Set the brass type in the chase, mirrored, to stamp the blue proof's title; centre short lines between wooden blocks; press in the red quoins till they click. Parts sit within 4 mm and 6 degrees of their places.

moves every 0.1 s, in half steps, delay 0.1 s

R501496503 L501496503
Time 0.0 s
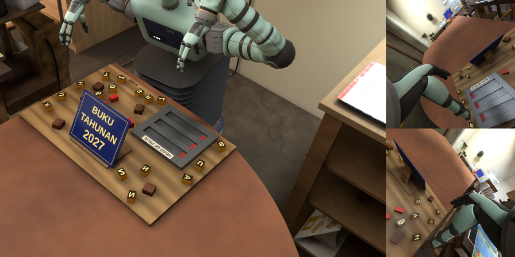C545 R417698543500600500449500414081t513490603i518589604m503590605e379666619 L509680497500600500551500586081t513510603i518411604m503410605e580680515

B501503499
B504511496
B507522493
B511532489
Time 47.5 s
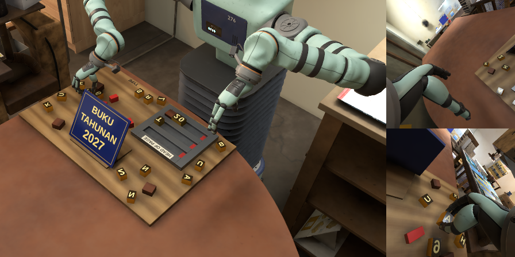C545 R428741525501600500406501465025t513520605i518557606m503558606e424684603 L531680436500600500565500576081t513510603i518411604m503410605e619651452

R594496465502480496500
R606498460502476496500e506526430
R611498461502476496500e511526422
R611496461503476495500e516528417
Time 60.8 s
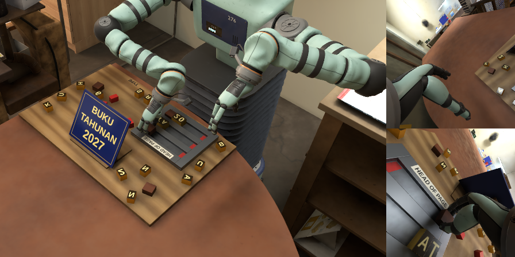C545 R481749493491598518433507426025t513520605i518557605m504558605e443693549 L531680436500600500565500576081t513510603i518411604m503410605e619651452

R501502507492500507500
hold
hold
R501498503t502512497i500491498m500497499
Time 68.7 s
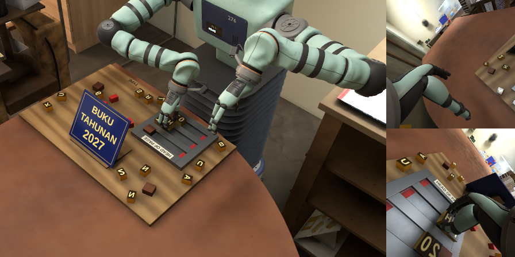C545 R498746496507599508435511425025t513521604i517559605m503559605e446695547 L531680436500600500565500576081t513510603i518411604m503410605e619651452

hold
hold
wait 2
R498496504
R497496505
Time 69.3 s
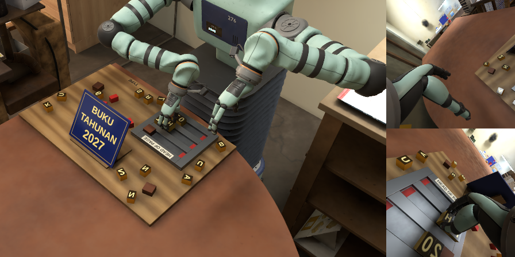C545 R498747497507599508435511425025t513521604i517559605m503559605e445695547 L531680436500600500565500576081t513510603i518411604m503410605e619651452

hold
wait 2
R500498504
R499502506497498501500
R497504505497496501500
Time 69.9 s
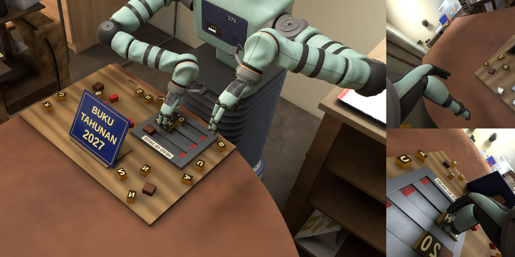C545 R498747497507599508435510425025t513521604i517559605m503559605e445695548 L531680436500600500565500576081t513510603i518411604m503410605e619651452

R496502503
R497502501496500503500
R500504504492500507500
R502504508488500509500
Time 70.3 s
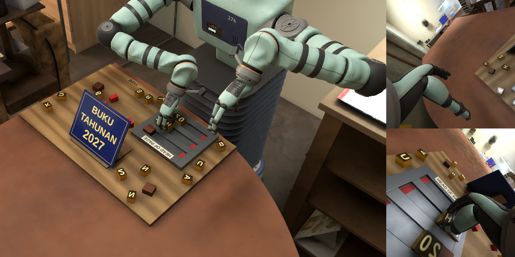C545 R497748497505600505436507423025t513521604i517559605m503559605e445697549 L531680436500600500565500576081t513510603i518411604m503410605e619651452

R502504508489500508500
R501502507493500505500
R500500504
hold
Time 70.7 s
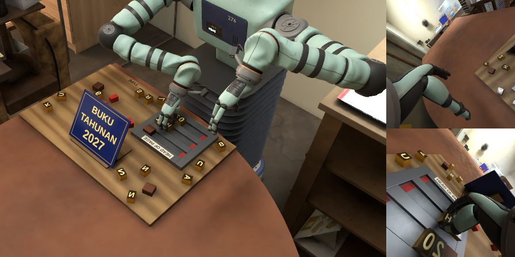C545 R497750498500600499436499423025t513521604i517559605m503559605e446698549 L531680436500600500565500576081t513510603i518411604m503410605e619651452

hold
Rt500513497i500491498
R500498504t500506499i500496499m500498499
R500500504t500499500i500501500m500501500
hold
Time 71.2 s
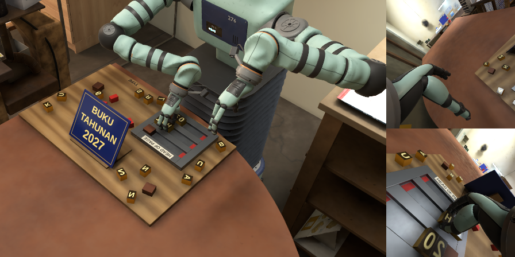C545 R497750498500600499436499423027t513520605i517559605m503559605e446699550 L531680436500600500565500576081t513510603i518411604m503410605e619651452

Rt500498500i500502500m500502500
R499496502t500498500i500502500m500502500
R499494502t500497500i500503500m500503500
R501488503t500493500i500506500m500506500
R501484503
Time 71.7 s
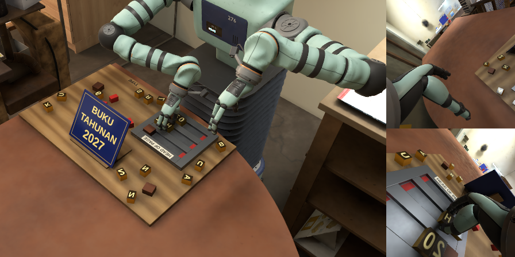C545 R497750498500600499436499423033t513517605i517562606m503562605e445698549 L531680436500600500565500576081t513510603i518411604m503410605e619651452

R501476503
R498470504
R484476507500494500500
R469484515500488500500
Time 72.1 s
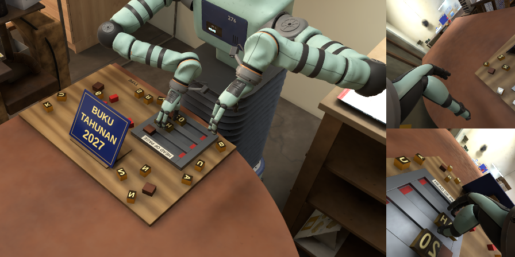C545 R497745498500600499437499423042t513512605i517567606m503567605e443695550 L531680436500600500565500576081t513510603i518411604m503410605e619651452

R444492526500480500500
R423496533500472500500
R405498539500466500500
R396496543500464500500
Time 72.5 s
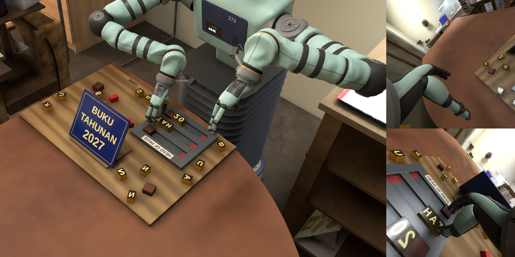C545 R483744504500600499451499413043t513512605i517567606m503567605e430690570 L531680436500600500565500576081t513510603i518411604m503410605e619651452

R392496543502462501500e453434632
R391498540502460501500e470428621
R390498533500460500500e485430601
R388498525501460498500
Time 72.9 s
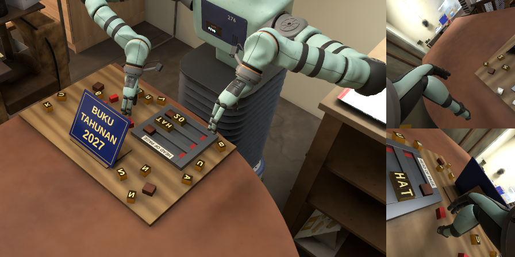C545 R458744513500600500479500402043t513512605i517567606m503567605e423675597 L531680436500600500565500576081t513510603i518411604m503410605e619651452

R387498511501460498500
R388496496500460500500
R403498485499466502500
R422502480499474502500
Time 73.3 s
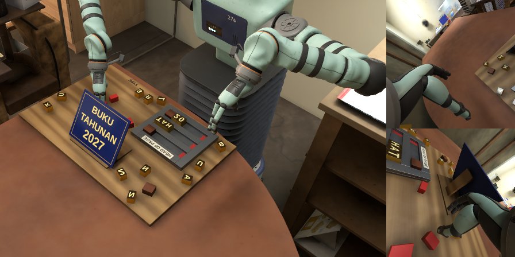C545 R433744514500600501508501400043t513512605i517567606m503567605e423664600 L531680436500600500565500576081t513510603i518411604m503410605e619651452

R447514484499482502500
R470524493497488501500
R487516499
R497502501500498500500
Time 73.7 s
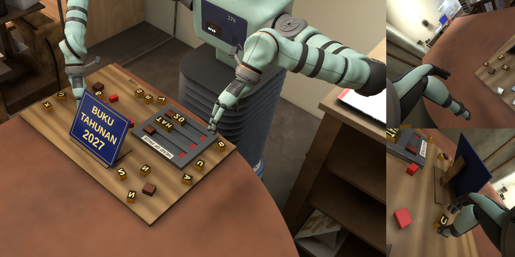C545 R422748511500600500520500402043t513512605i517567606m503567605e422669597 L531680436500600500565500576081t513510603i518411604m503410605e619651452

hold
R504498500
R504500500t500504500i500497500m500497500
R504512500t500506500i500495500m500495500
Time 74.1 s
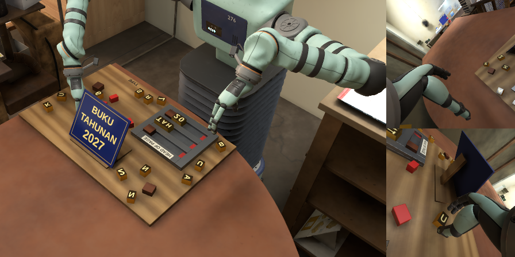C545 R422749510500600500521500402043t513512605i517567606m503567605e422670597 L531680436500600500565500576081t513510603i518411604m503410605e619651452

R505524498t500506500m500495500
R505516498t500505500i500494500m500495500
Rt500505500i500494500m500495500
R502498501i500494500m500495500
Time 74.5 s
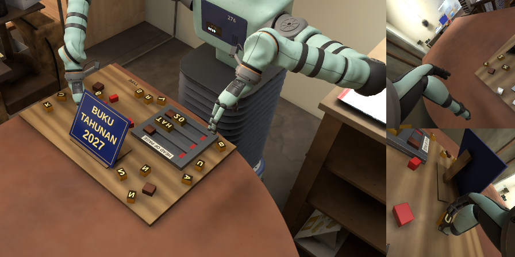C545 R423752510500600500521500402031t513518605i517561606m503561605e422672596 L531680436500600500565500576081t513510603i518411604m503410605e619651452

Rt500499500i500494500m500495500
Rt500502500i500498500m500499500
Rt501508498i500496498m500499499
Rt501515497i500494498m500499499
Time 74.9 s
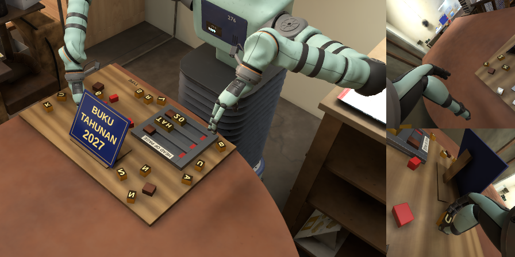C545 R423752510500600500521500402028t512517605i517557606m503558606e422672595 L531680436500600500565500576081t513510603i518411604m503410605e619651452

R502492501t501517496i500492498m500497499
R502470501t501515496i500491498m500496499
R505448503i500490497m500495498
R516444513
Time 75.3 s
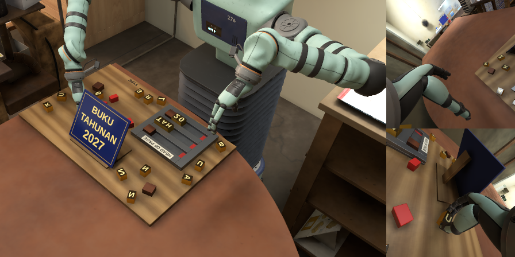C545 R423749510500600500521500402025t513521604i518558606m503559605e422669597 L531680436500600500565500576081t513510603i518411604m503410605e619651452

R526452523
R547470535
R565488543502504501500
R587496529504514500500
